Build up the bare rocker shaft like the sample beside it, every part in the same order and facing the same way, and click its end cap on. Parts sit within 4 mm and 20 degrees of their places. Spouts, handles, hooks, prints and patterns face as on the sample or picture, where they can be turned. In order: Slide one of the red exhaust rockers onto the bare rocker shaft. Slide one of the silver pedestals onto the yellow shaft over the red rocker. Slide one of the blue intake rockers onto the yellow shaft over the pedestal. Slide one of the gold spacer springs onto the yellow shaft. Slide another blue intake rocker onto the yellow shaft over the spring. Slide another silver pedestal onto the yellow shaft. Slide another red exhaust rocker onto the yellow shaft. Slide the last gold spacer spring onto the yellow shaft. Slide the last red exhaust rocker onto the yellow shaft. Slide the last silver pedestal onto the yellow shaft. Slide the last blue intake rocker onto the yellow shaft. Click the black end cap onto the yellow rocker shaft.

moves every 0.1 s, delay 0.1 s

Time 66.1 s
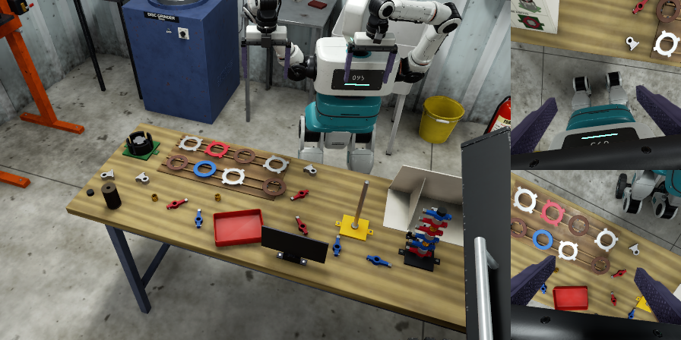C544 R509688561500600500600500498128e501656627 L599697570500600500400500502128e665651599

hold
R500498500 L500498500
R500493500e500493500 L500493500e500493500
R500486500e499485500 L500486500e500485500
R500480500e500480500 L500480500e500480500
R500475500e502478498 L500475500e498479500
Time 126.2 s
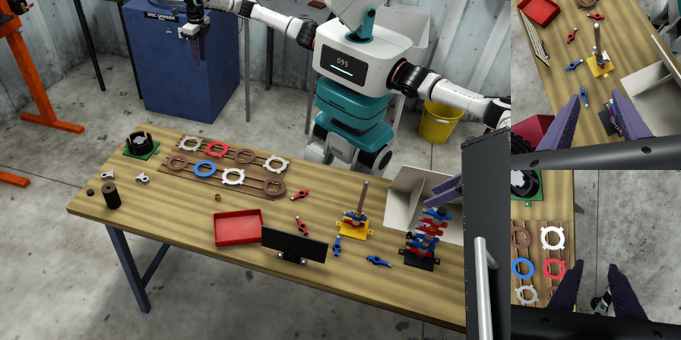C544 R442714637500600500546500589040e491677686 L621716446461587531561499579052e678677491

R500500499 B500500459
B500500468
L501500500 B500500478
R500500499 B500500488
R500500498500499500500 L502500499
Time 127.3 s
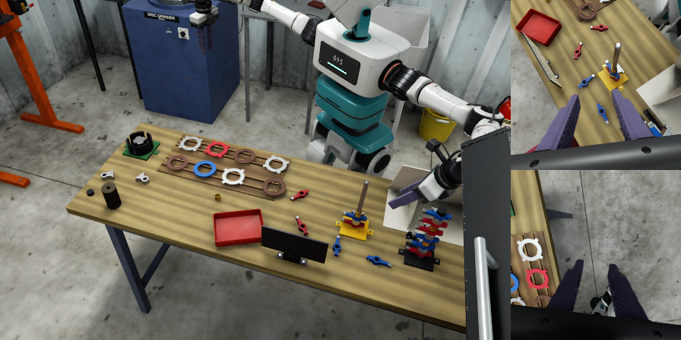C544 R446714654500600500555500584040e499676698 L604716445464587535570500572052e665677484

L501533500
L500546500
L500555500
L500559500
L501561500
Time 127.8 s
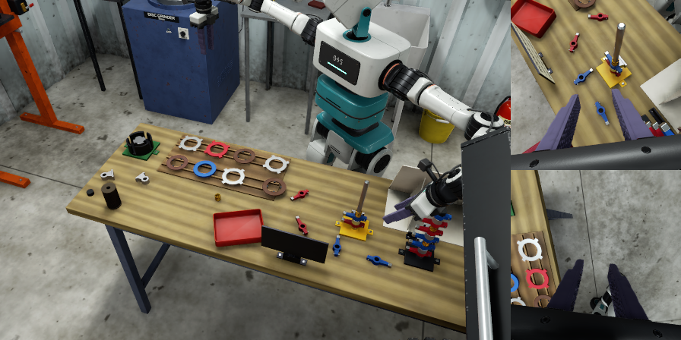C544 R446714654500600500555500584040e499676698 L604739445464586535570499572052e668685485

Re500500501 L501561500e499512499
L500560500
L501562500
L501554499
L501543499
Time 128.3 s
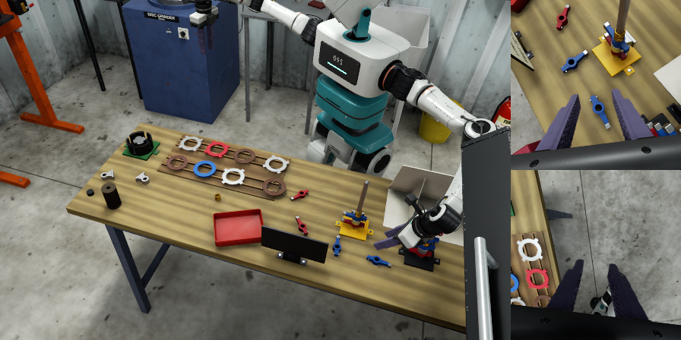C544 R446714653500600500555500584040e500676698 L604775445464586536570499572052e663689482

L500529500
L500517500
L500508500
hold
hold
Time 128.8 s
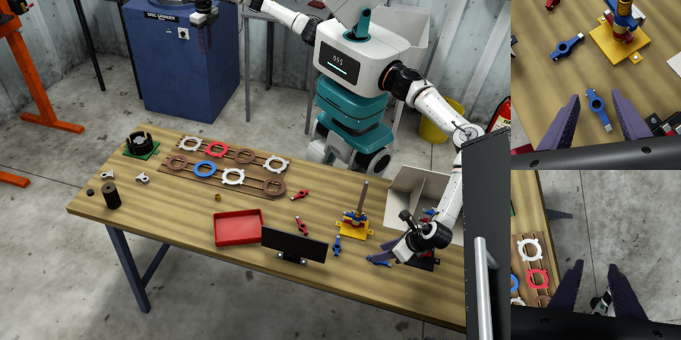C544 R446714654500600500555500584040e500676698 L604784445464586535570500572052e659691480

hold
hold
L500509499499500500500
L501517498
L501517498e492508498
L500512499500500500460e496510499
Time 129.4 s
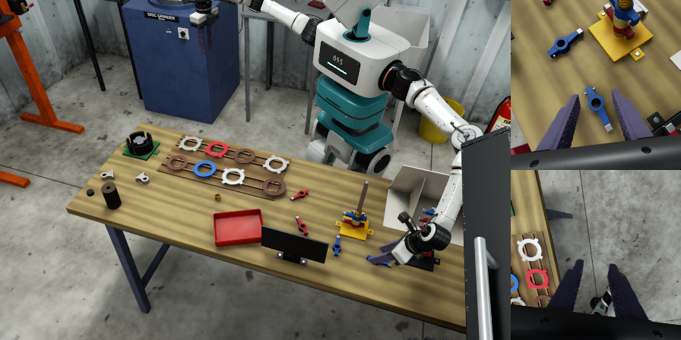C544 R446714654500600500555500584040e500676698 L604789445464587535570500572052e657693480

L500507500500500500460e498504500
L500503500500500500460e499502500
hold
L500500500500500500467
L500500500
